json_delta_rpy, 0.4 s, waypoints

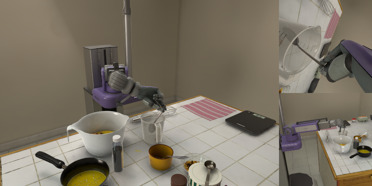R 677 -88 158, 83 30 -47, -43 88 -20, 0, tips 15 40 121, 24 53 121, 7 50 123, -8 29 64, -17 31 57. Camera 1303 -621 537, -78 52 -35, 55 83 -1

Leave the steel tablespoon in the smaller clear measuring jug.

{"arm": {"position": {"x": -2.6, "y": -1.2, "z": -17.2}, "rotation": {"roll": 0.0, "pitch": 0.1, "yaw": 0.4}, "thumb": {"thumb_x": 1.4, "thumb_y": 23.6, "thumb_z": -11.5}, "index": {"index_x": -2.1, "index_y": -8.8, "index_z": -3.0}, "middle": {"middle_x": -2.2, "middle_y": -13.4, "middle_z": -7.7}, "ring": {"ring_x": -0.2, "ring_y": 0.2, "ring_z": -0.9}, "little": {"little_x": 0.6, "little_y": -0.3, "little_z": 1.3}}}
